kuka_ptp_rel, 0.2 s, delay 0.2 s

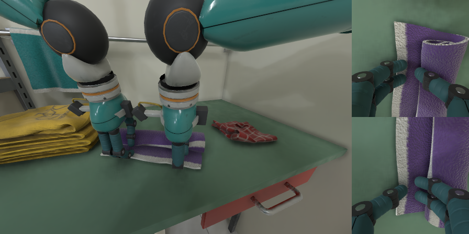R joints 89 33 -84 107 68 -82 101, 417 -11 880, 25 -3 -97, 96 -10 25, 9, tips 0 -13 144, 12 14 147, -12 14 147. L joints 112 49 -118 114 79 -46 -97, 448 121 881, 24 -4 -97, 96 -13 25, 11, tips 0 15 146, 12 -13 146, -12 -13 146. Torso joints 483. Base. Head 0 24. Camera 200 0 1073, 91 0 -41, 0 -100 0

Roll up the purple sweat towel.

R: PTP_REL {A1 -0.30, A2 -0.21, A3 1.33, A4 -4.73, A5 4.78, A6 0.21, A7 -5.51}
R: GRIP(58.0)
R: SET_thumb({thumb_x 0.0, thumb_y -12.8, thumb_z -1.8})
R: SET_index({index_x 0.0, index_y 5.7, index_z 0.0})
R: SET_middle({middle_x 0.0, middle_y 5.7, middle_z 0.0})
L: PTP_REL {A1 -1.08, A2 -0.90, A3 1.44, A4 -4.87, A5 7.74, A6 -1.85, A7 -7.94}
L: GRIP(55.8)
L: SET_thumb({thumb_x 0.0, thumb_y 8.4, thumb_z -1.1})
L: SET_index({index_x 0.0, index_y -8.7, index_z -0.6})
L: SET_middle({middle_x 0.0, middle_y -9.4, middle_z -0.6})
